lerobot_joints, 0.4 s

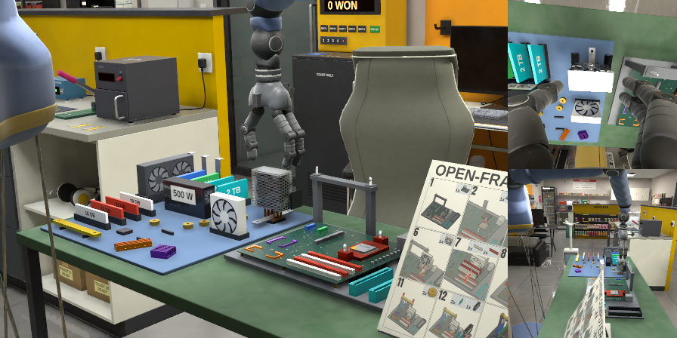R joints 97 48 -119 100 -66 0 -104, 747 -357 169, 0 0 -100, -41 -91 0, 103, tips 0 -63 177, 15 62 178, -15 61 178. Torso joints 920. Base. Camera -961 -948 577, 91 34 -24, 34 -94 -4
{"j1.pos": 97.1, "j2.pos": 47.9, "j3.pos": -119.2, "j4.pos": 100.4, "j5.pos": -66.0, "j6.pos": 0.3, "j7.pos": -104.3, "grip.pos": 67, "thumb_x.pos": 0.0, "thumb_y.pos": -63.4, "thumb_z.pos": 176.6, "index_x.pos": 15.2, "index_y.pos": 61.9, "index_z.pos": 178.1, "middle_x.pos": -15.2, "middle_y.pos": 61.4, "middle_z.pos": 177.9, "t1.pos": 919.8, "forward.pos": 0.0, "left.pos": 0.0, "turn_left.pos": 0.0}

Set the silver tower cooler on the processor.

{"j1.pos": 96.1, "j2.pos": 47.5, "j3.pos": -119.2, "j4.pos": 99.6, "j5.pos": -65.2, "j6.pos": -0.2, "j7.pos": -104.5, "grip.pos": 68, "thumb_x.pos": 0.0, "thumb_y.pos": -64.0, "thumb_z.pos": 176.5, "index_x.pos": 15.2, "index_y.pos": 62.3, "index_z.pos": 178.0, "middle_x.pos": -15.2, "middle_y.pos": 61.8, "middle_z.pos": 177.9, "t1.pos": 919.8, "forward.pos": 0.0, "left.pos": 0.0, "turn_left.pos": 0.0}
